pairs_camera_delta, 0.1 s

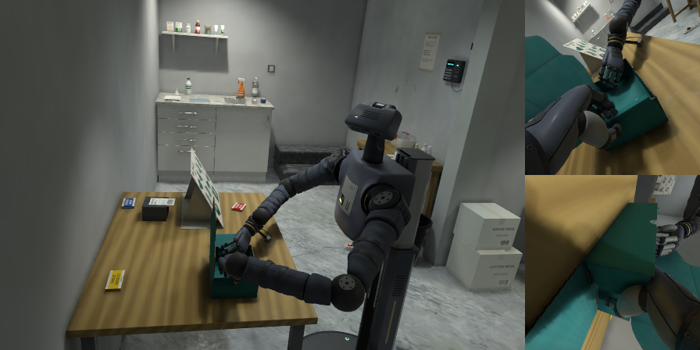R -150 319 1548, -86 51 6, 15 37 -92, 0, tips 16 38 124, 25 51 125, 4 49 124, -12 48 120, -27 48 109. L -95 351 1342, -12 80 59, 14 61 -78, 16, tips 16 -33 121, 21 -63 123, 4 -65 123, -12 -66 122, -28 -68 109. Base. Camera 861, 8 -94 -34

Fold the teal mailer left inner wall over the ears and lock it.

R: position x=-3 y=+8 z=+4 rotation rx=-0.3 ry=-0.9 rz=+2.5 thumb thumb_x=+3 thumb_y=+30 thumb_z=-15 index index_x=-5 index_y=-15 index_z=-7 middle middle_x=+1 middle_y=-5 middle_z=-3 ring ring_x=+0 ring_y=-1 ring_z=-1 little little_x=+0 little_y=+0 little_z=+0 | L: position x=-3 y=+17 z=+10 rotation rx=-9.1 ry=+0.0 rz=-2.1 grip=+12 thumb thumb_x=+0 thumb_y=+8 thumb_z=+2 index index_x=+0 index_y=-5 index_z=+1 middle middle_x=+0 middle_y=-3 middle_z=+2 ring ring_x=+0 ring_y=+1 ring_z=+0 little little_x=+0 little_y=+0 little_z=+0 | base forward=+0 left=+0 turn_left=-0.1
